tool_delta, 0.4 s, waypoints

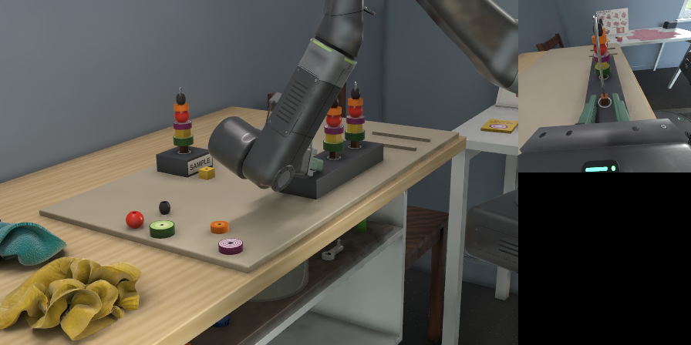R 77 398 1271, 53 38 76, 82 0 -57, 28. Base. Camera 461, -1 31 95, 100 3 0

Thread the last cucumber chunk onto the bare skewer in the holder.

R502496455504496498500 B500500500
